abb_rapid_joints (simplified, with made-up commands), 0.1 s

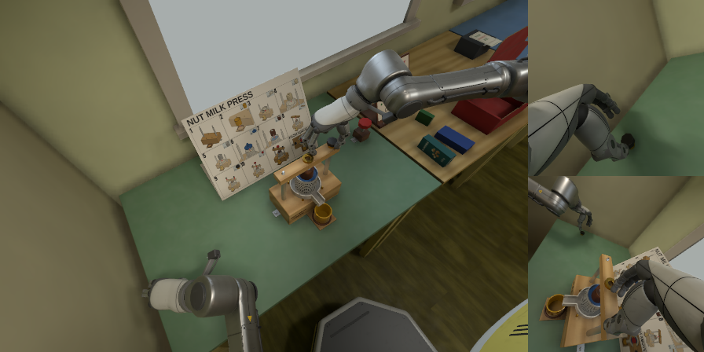R joints 57 43 -62 114 63 -58 13, 592 -21 235, 0 0 -100, 40 92 0, 50, tips 13 15 134, 26 81 136, 6 81 135, -11 44 71. L joints -7 30 -11 107 -22 -77 87, 493 509 69, 24 15 -96, -42 -87 -24, 59, tips 12 -13 134, 26 -88 136, 7 -89 136, -11 -43 71. Torso joints 887. Base. Camera 238 307 789, 53 -20 -83, -46 -89 -7
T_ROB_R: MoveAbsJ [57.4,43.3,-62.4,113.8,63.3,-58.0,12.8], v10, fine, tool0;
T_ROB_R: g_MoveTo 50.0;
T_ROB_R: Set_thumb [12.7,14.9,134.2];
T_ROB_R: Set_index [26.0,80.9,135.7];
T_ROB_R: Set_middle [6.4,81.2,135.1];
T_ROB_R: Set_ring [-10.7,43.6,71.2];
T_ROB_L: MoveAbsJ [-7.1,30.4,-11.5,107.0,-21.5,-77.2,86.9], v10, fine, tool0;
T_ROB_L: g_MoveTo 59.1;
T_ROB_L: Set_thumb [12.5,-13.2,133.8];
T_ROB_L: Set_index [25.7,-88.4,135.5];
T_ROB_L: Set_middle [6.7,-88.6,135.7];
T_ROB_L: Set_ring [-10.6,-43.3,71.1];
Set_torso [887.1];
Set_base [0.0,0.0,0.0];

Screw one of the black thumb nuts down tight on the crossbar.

T_ROB_R: MoveAbsJ [57.9,42.8,-62.4,112.8,63.7,-57.9,11.9], v40, fine, tool0;
T_ROB_R: g_MoveTo 34.7;
T_ROB_R: Set_thumb [15.8,30.7,132.2];
T_ROB_R: Set_index [26.0,80.7,135.2];
T_ROB_R: Set_middle [6.4,80.8,135.0];
T_ROB_R: Set_ring [-10.7,43.7,71.3];
T_ROB_L: MoveAbsJ [-7.0,30.4,-11.5,106.7,-21.5,-77.1,86.9], v20, fine, tool0;
T_ROB_L: g_MoveTo 58.8;
T_ROB_L: Set_thumb [12.2,-13.8,133.8];
T_ROB_L: Set_index [25.7,-88.6,135.5];
T_ROB_L: Set_middle [6.7,-88.7,135.7];
T_ROB_L: Set_ring [-10.6,-43.3,71.2];
Set_base [0.2,0.0,0.0];
